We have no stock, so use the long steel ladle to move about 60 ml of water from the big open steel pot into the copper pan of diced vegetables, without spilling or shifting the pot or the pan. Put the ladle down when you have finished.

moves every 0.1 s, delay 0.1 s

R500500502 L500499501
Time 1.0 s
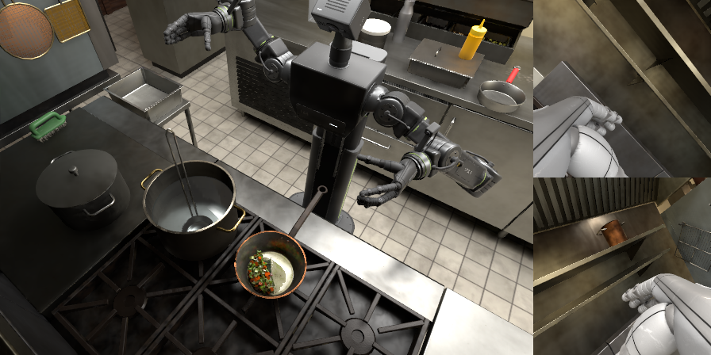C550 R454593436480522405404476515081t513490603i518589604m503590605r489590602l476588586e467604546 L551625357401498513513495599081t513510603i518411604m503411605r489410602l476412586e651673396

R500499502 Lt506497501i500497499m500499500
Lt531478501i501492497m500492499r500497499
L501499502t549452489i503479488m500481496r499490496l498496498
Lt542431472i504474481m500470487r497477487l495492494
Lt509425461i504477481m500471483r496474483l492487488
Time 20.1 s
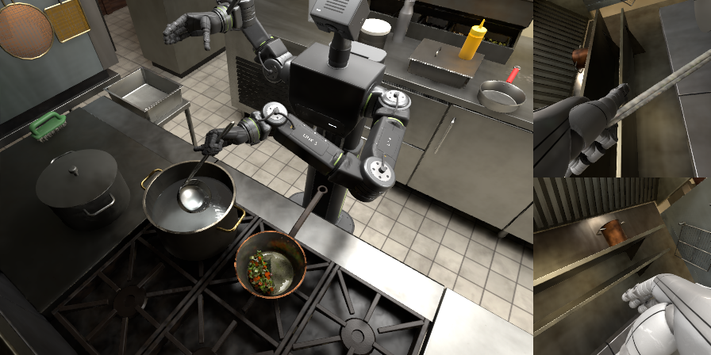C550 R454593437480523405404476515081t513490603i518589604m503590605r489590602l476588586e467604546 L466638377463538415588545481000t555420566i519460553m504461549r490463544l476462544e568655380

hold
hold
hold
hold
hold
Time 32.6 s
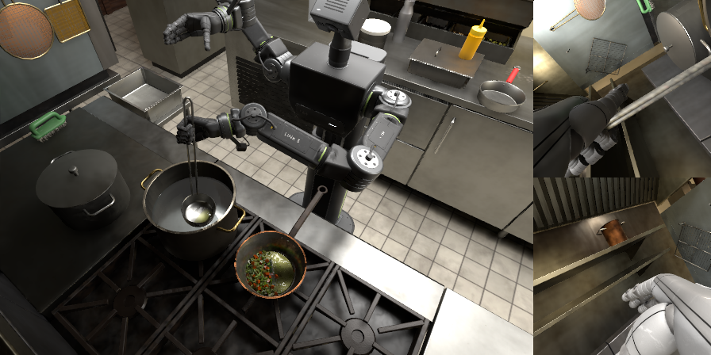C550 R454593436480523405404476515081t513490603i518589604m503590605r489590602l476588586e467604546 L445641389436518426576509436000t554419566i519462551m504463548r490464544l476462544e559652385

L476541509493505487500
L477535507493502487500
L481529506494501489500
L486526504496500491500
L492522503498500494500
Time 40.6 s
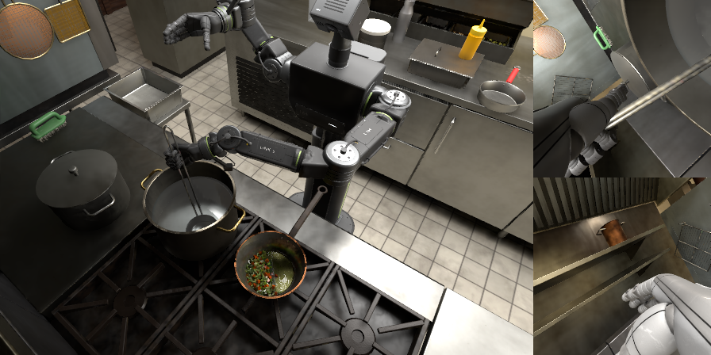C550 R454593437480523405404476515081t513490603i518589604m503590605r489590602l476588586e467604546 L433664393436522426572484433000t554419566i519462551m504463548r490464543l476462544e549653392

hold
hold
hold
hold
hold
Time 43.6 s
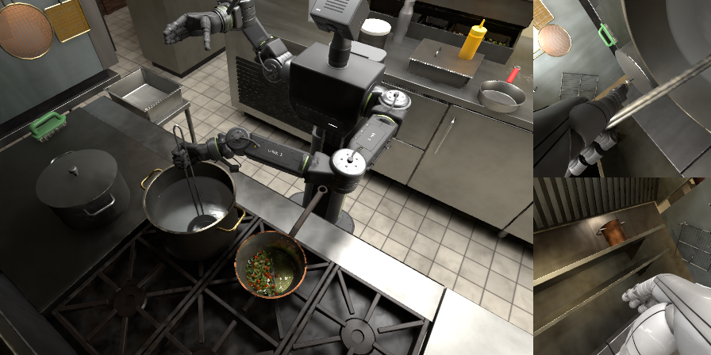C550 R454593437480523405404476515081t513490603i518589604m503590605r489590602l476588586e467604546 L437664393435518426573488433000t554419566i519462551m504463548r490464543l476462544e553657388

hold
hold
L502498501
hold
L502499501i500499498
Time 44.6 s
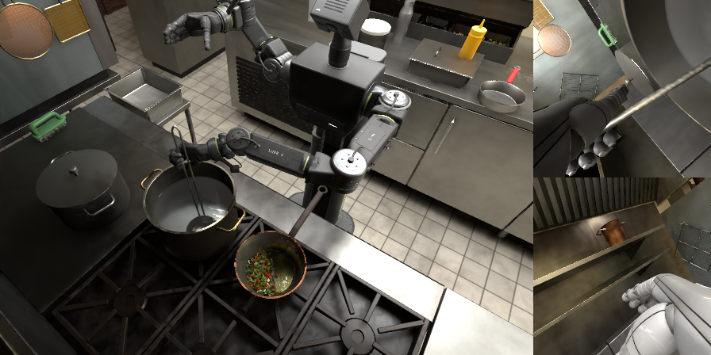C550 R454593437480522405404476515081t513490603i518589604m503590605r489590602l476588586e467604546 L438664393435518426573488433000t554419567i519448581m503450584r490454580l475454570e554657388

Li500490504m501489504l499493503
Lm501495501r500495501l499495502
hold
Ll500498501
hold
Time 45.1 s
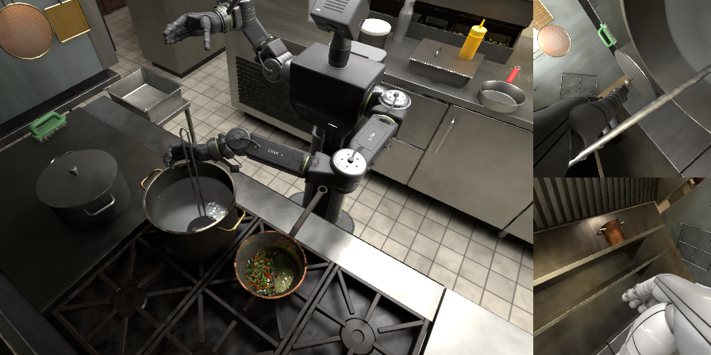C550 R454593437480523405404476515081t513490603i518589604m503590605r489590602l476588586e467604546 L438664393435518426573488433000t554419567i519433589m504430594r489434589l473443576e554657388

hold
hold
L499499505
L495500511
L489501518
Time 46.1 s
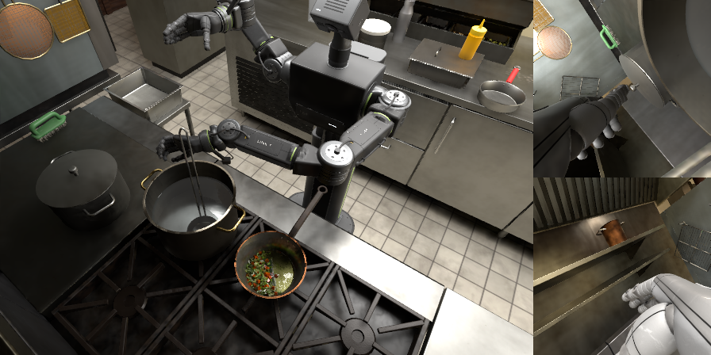C550 R454593437479522405404476515081t513490603i518589604m503590605r489590602l476588586e467604546 L428665405435518426573488433000t554419567i519433589m504429594r489434589l473442577e542655399

L471504533
L475503528
L481503521
L486502516
L493501509
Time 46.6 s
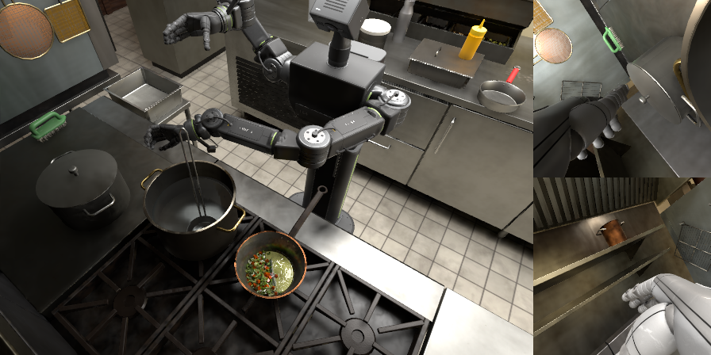C550 R453593437479522405404476515081t513490603i518589604m503590605r489590602l476588586e467603546 L416667417435518426573488433000t554419567i519433589m504429594r489434589l473442577e532655412

hold
hold
hold
hold
hold
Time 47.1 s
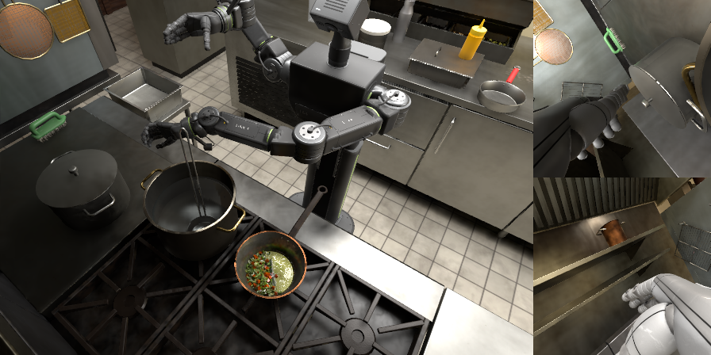C550 R454593437480523405404476515081t513490603i518589604m503590605r489590602l476588586e467604546 L415667419435518426573488433000t554419567i519433589m504429594r489434589l473442577e531656414

hold
hold
hold
hold
hold
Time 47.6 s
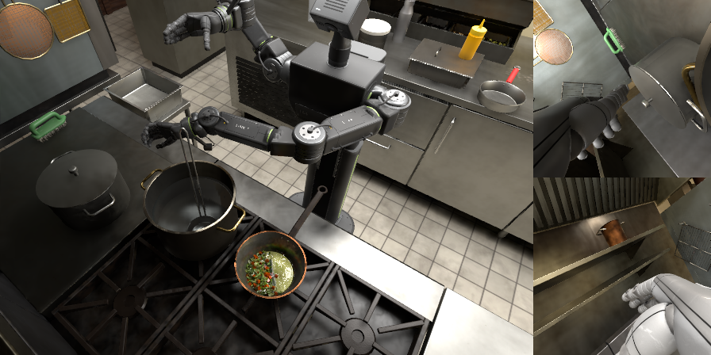C550 R454593437480522405404476515081t513490603i518589604m503590605r489590602l476588586e467604546 L415668419435518426573488433000t554419567i519433589m504429594r489434589l473442577e531656414

hold
hold
hold
hold
hold
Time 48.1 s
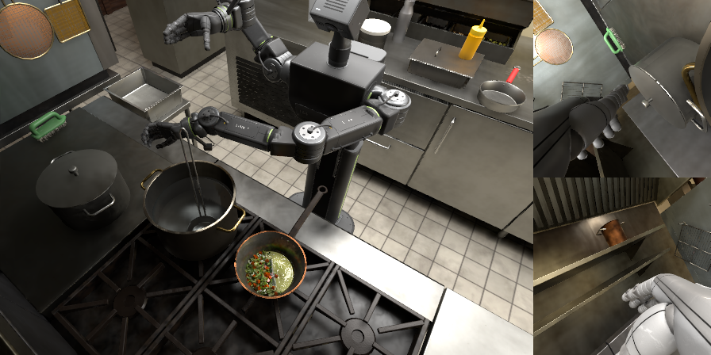C550 R454593437480522405404476515081t513490603i518589604m503590605r489590602l476588586e467604546 L415668419435518426573488433000t554419567i519433589m504429594r489434589l473442577e531656414

hold
hold
hold
hold
hold
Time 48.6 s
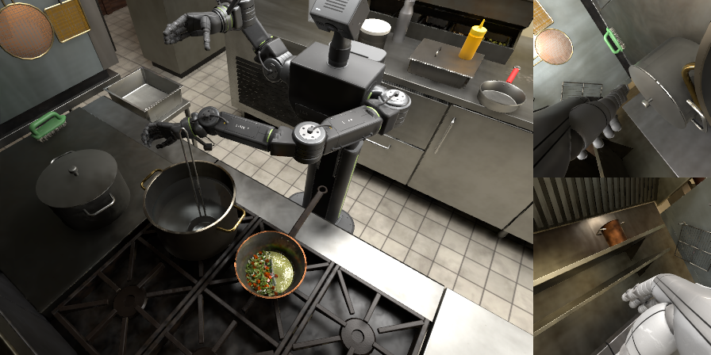C550 R454593437480522405404476515081t513490603i518589604m503590605r489590602l476588586e467604546 L415668419435518426573488433000t554419567i519433589m504429594r489434589l473442577e531656414

hold
hold
hold
hold
hold
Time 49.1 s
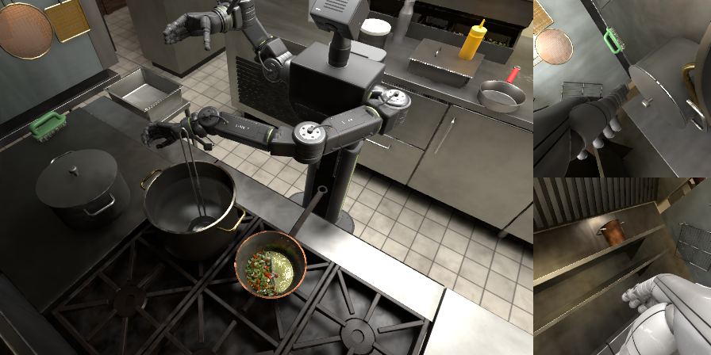C550 R454593437480522405404476515081t513490603i518589604m503590605r489590602l476588586e467604546 L415668419435518426573488433000t554419567i519433589m504429594r489434589l473442577e531656414

hold
hold
hold
hold
hold
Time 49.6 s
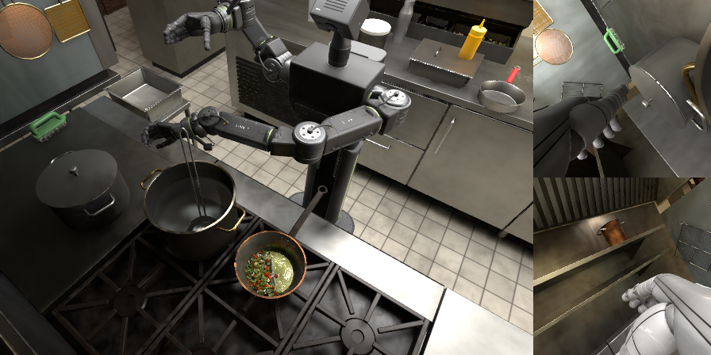C550 R454593437480522405404476515081t513490603i518589604m503590605r489590602l476588586e467604546 L415668419435518426573488433000t554419567i519433589m504429594r489434589l473442577e531656414

hold
hold
hold
hold
hold
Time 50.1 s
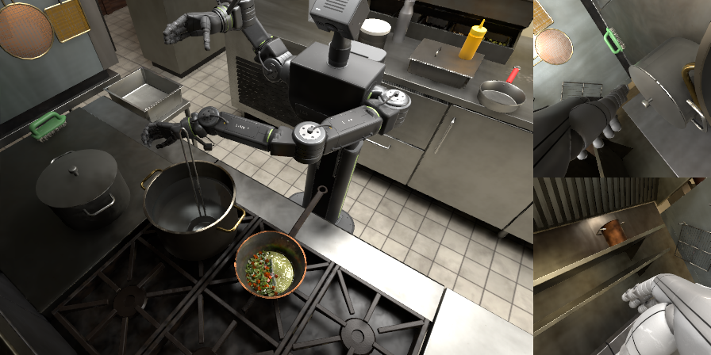C550 R454593437480522405404476515081t513490603i518589604m503590605r489590602l476588586e467604546 L415668419435518426573488433000t554419567i519433589m504429594r489434589l473442577e531656414

hold
hold
hold
hold
hold
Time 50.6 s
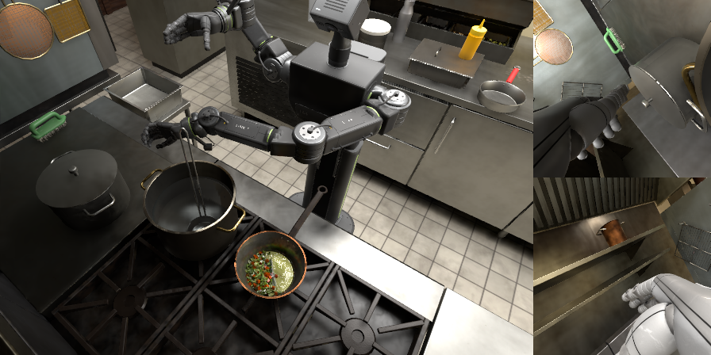C550 R454593437480522405404476515081t513490603i518589604m503590605r489590602l476588586e467604546 L415668419435518426573488433000t554419567i519433589m504429594r489434589l473442577e531656414

hold
hold
hold
hold
hold
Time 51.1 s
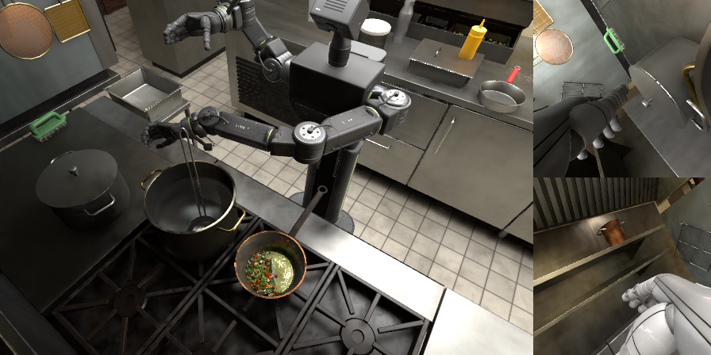C550 R454593437480522405404476515081t513490603i518589604m503590605r489590602l476588586e467604546 L415668419435518426573488433000t554419567i519433589m504429594r489434589l473442577e531656414

hold
hold
hold
hold
hold
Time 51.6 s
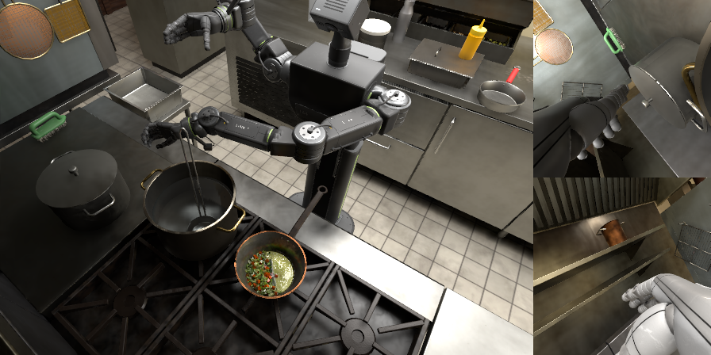C550 R454593437480522405404476515081t513490603i518589604m503590605r489590602l476588586e467604546 L415668419435518426573488433000t554419567i519433589m504429594r489434589l473442577e531656414

hold
hold
hold
hold
hold
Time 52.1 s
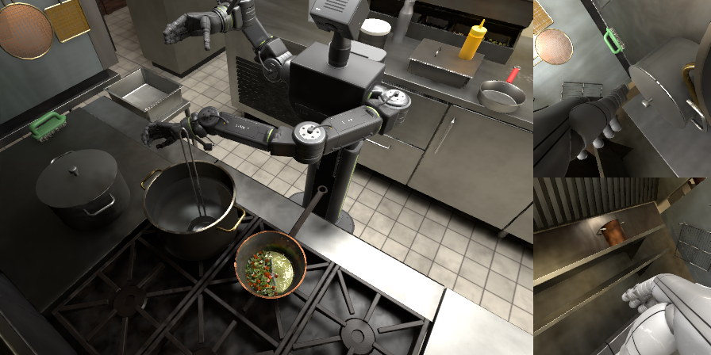C550 R454593437480522405404476515081t513490603i518589604m503590605r489590602l476588586e467604546 L415668419435518426573488433000t554419567i519433589m504429594r489434589l473442577e531656414

hold
hold
hold
hold
hold
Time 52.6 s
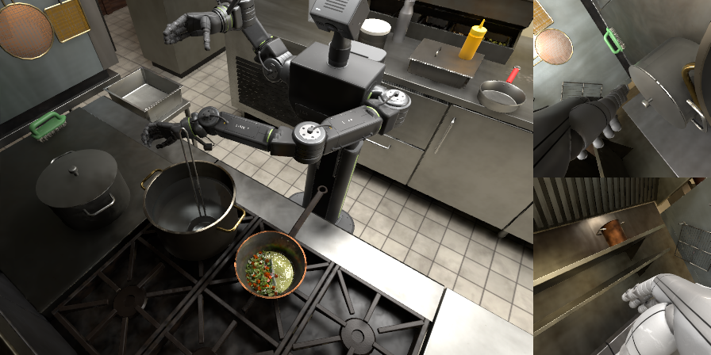C550 R454593437480522405404476515081t513490603i518589604m503590605r489590602l476588586e467604546 L415668419435518426573488433000t554419567i519433589m504429594r489434589l473442577e531656414

hold
hold
hold
hold
hold
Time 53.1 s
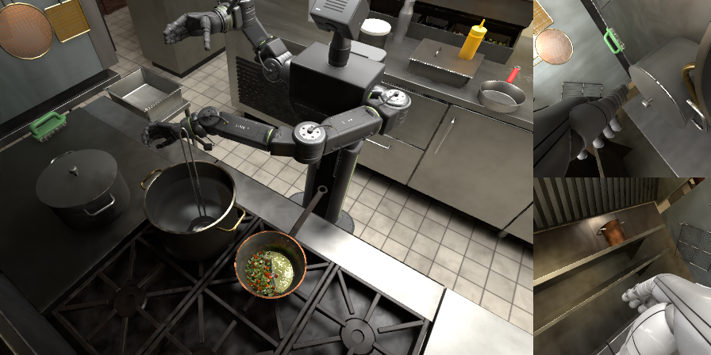C550 R454593437480522405404476515081t513490603i518589604m503590605r489590602l476588586e467604546 L415668419435518426573488433000t554419567i519433589m504429594r489434589l473442577e531656414

hold
hold
hold
hold
hold
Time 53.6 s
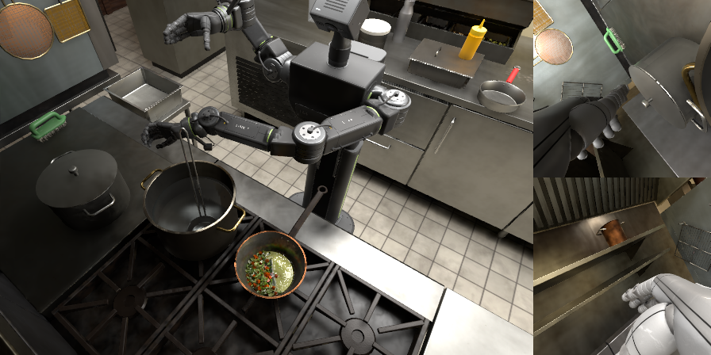C550 R454593437480522405404476515081t513490603i518589604m503590605r489590602l476588586e467604546 L415668419435518426573488433000t554419567i519433589m504429594r489434589l473442577e531656414

hold
hold
hold
hold
hold
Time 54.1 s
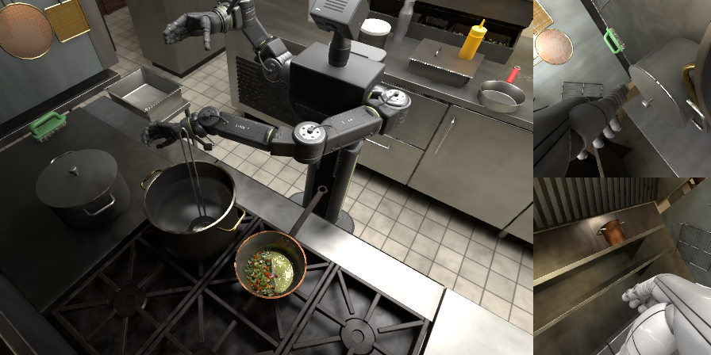C550 R454593437480522405404476515081t513490603i518589604m503590605r489590602l476588586e467604546 L415668419435518426573488433000t554419567i519433589m504429594r489434589l473442577e531656414

hold
hold
hold
hold
hold
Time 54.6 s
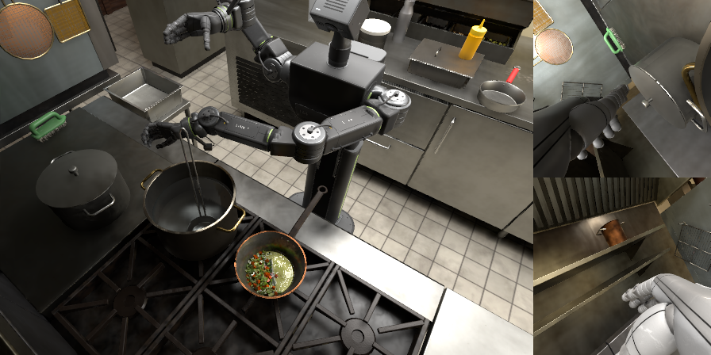C550 R454593437480522405404476515081t513490603i518589604m503590605r489590602l476588586e467604546 L415668419435518426573488433000t554419567i519433589m504429594r489434589l473442577e531656414

hold
hold
hold
hold
hold
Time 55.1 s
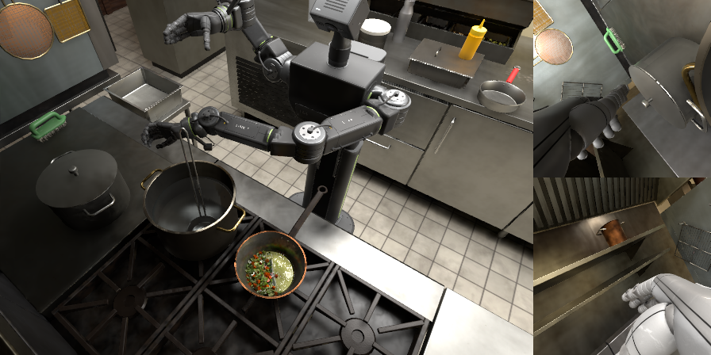C550 R454593437480522405404476515081t513490603i518589604m503590605r489590602l476588586e467604546 L415668419435518426573488433000t554419567i519433589m504429594r489434589l473442577e531656414

hold
hold
hold
hold
hold
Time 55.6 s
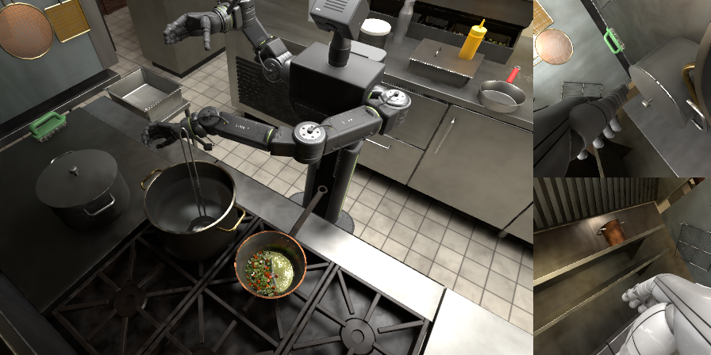C550 R454593437480522405404476515081t513490603i518589604m503590605r489590602l476588586e467604546 L415668419435518426573488433000t554419567i519433589m504429594r489434589l473442577e531656414

done
